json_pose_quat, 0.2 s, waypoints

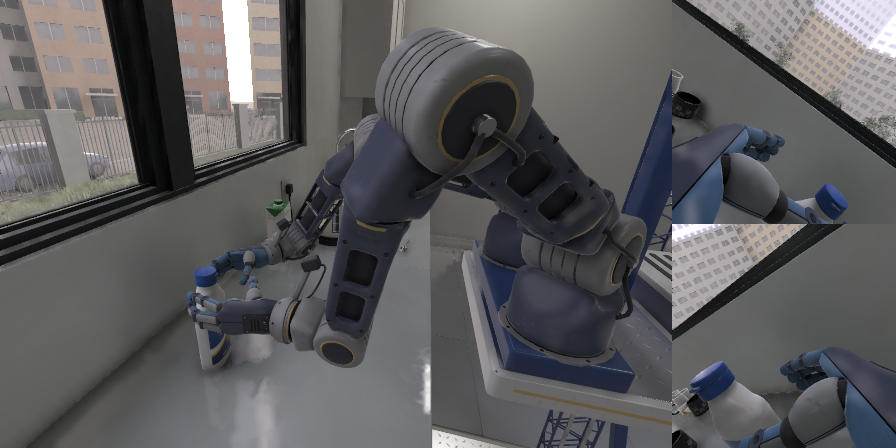R 821 116 163, -1 98 -21, 100 1 0, 73, tips 13 -3 105, 18 81 105, 3 83 105, -10 83 102. L 730 250 231, 77 -64 -5, -64 -77 0, 81, tips 13 10 103, 18 -89 104, 3 -89 105, -11 -90 102. Camera 442 655 535, 23 -90 -37, -97 -25 2
{"right": {"position": [0.821, 0.116, 0.163], "rotation": [0.450, -0.546, -0.552, -0.442], "gripper": 0.073, "thumb": [0.013, -0.003, 0.105], "index": [0.018, 0.081, 0.105], "middle": [0.003, 0.083, 0.105], "ring": [-0.010, 0.083, 0.102]}, "left": {"position": [0.730, 0.250, 0.231], "rotation": [0.234, 0.681, -0.246, 0.648], "gripper": 0.081, "thumb": [0.013, 0.010, 0.103], "index": [0.018, -0.089, 0.104], "middle": [0.003, -0.089, 0.105], "ring": [-0.011, -0.090, 0.102]}}

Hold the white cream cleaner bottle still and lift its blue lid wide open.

{"right": {"position": [0.816, 0.157, 0.149], "rotation": [0.446, -0.549, -0.550, -0.444], "gripper": 0.065, "thumb": [0.013, 0.001, 0.104], "index": [0.018, 0.077, 0.105], "middle": [0.003, 0.078, 0.105], "ring": [-0.010, 0.078, 0.102]}, "left": {"position": [0.742, 0.246, 0.224]}}
